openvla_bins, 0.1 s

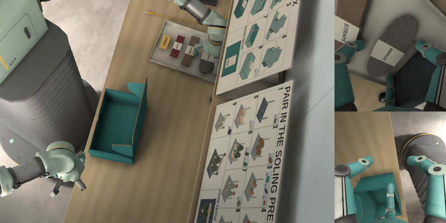R -312 212 1469, -2 34 94, -58 -77 26, 74, tips 0 -45 147, 39 23 147, -39 23 146. L 178 -217 1765, -3 35 93, 75 -61 25, 107, tips 0 62 146, 53 -31 146, -53 -32 147. Base. Camera 1593, 4 -35 -94

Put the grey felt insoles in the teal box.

128 128 128 128 128 128 133 128 128 128 128 128 128 128 128 128 128 128 128 128 128 128 189 128 126 128 127 129 128 129 129 128 128 128 128
